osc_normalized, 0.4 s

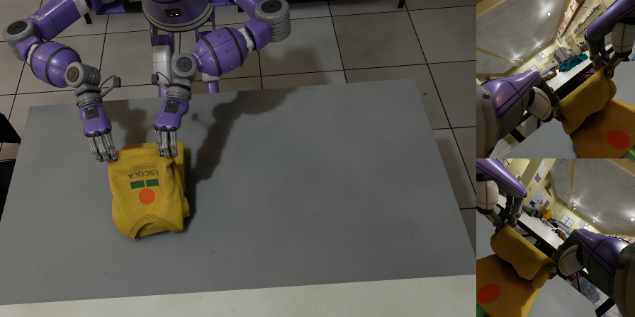R 703 -129 197, 50 13 -86, 83 22 52, 0, tips 19 38 125, 22 55 127, 4 49 127, -13 47 122. L 703 12 197, 50 -14 -86, -83 22 -52, 1, tips 11 -35 124, 22 -50 126, 4 -52 128, -13 -47 122. Base. Camera 1464 228 1237, -57 -2 -82, 5 100 -6

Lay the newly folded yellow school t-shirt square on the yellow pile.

[-0.169, -0.005, -0.143, 0.000, 0.000, 0.000, 1.00, 0.000, 0.000, 0.000, 0.000, 0.000, 0.000, 0.000, 0.000, 0.000, 0.000, 0.000, 0.000, -0.167, 0.000, -0.145, 0.000, 0.000, 0.000, 1.00, 0.000, 0.000, 0.000, 0.000, 0.000, 0.000, 0.000, 0.000, 0.000, 0.000, 0.000, 0.000, 0.000, 0.000, 0.000]
